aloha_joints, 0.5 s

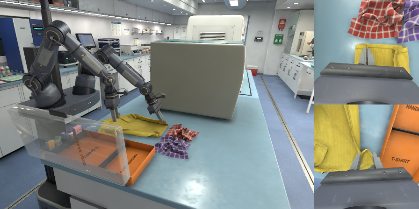R joints -14 45 3 103 -40 37 32, 484 -88 121, 14 1 -99, 27 -96 3, 35. L joints -32 78 -48 70 34 24 -10, 681 129 57, 44 10 -89, 0 -99 -12, 2. Torso joints 596. Base. Camera 1077 -946 579, -35 87 -34, 93 38 2
[-0.557, 1.361, -0.841, 1.222, 0.587, 0.418, -0.174, 0.02, -0.238, 0.782, 0.052, 1.791, -0.705, 0.648, 0.556, 0.32, 0.596, 0.000, 0.000, 0.000]

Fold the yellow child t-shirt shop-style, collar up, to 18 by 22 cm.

[-0.611, 1.497, -0.916, 1.154, 0.615, 0.436, -0.083, 0.11, -0.183, 0.693, 0.075, 2.045, -0.733, 0.600, 0.476, 0.32, 0.595, 0.000, 0.000, 0.000]
